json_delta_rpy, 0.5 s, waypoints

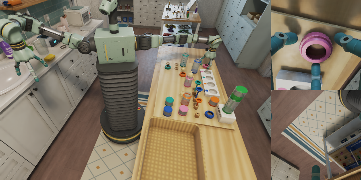R 320 -468 303, 0 0 -100, 0 100 0, 142, tips 0 -82 147, 71 41 147, -71 41 147. L -16 827 32, 0 0 -100, -41 91 0, 67, tips 0 42 146, 36 -21 146, -36 -21 147. Base. Camera 1047 31 780, -73 8 -68, 12 99 0

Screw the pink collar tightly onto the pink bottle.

{"right": {"rotation": {"roll": 0.1, "pitch": 0.1, "yaw": 0.0}}, "left": {"position": {"x": 0.2, "y": -0.1, "z": -4.4}, "rotation": {"roll": 0.0, "pitch": -0.1, "yaw": 0.0}, "grip": 0.34, "thumb": {"thumb_x": 0.0, "thumb_y": -12.0, "thumb_z": 0.0}, "index": {"index_x": -10.0, "index_y": 6.0, "index_z": 0.0}, "middle": {"middle_x": 10.0, "middle_y": 6.0, "middle_z": 0.0}}}
